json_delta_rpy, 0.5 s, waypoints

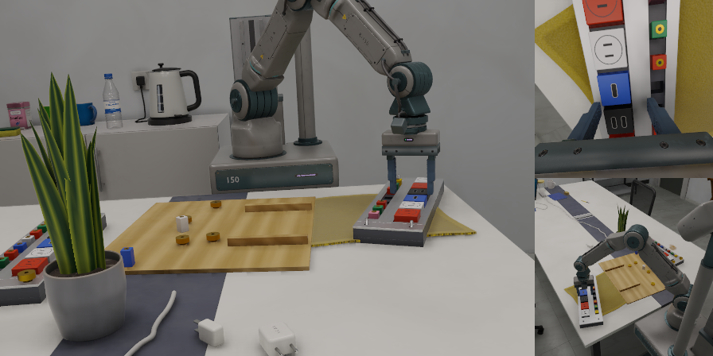R 501 341 58, 0 1 -100, -37 -93 -1, 65. Base. Camera 1643 87 355, -97 -4 -22, -3 100 -7

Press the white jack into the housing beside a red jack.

{"arm": {"position": {"x": 16.5, "y": -157.3, "z": 24.1}, "rotation": {"roll": -0.2, "pitch": -0.1, "yaw": -9.0}, "grip": 0.28}}
